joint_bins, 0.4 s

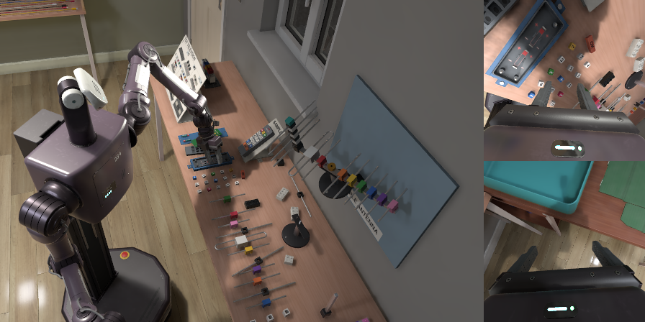R joints -7 -5 36 120 -40 -80 28, 437 -400 109, 45 -19 -88, -39 -92 0, 110. L joints 61 120 -103 116 -29 8 -15, 271 505 102, 38 -14 -92, 91 -13 39, 50. Torso joints 747. Base. Camera 745 -658 1448, -19 66 -73, 92 37 9

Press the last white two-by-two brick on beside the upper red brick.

128 128 128 128 128 128 128 255 128 128 128 128 128 128 128 117 128 135 62 128
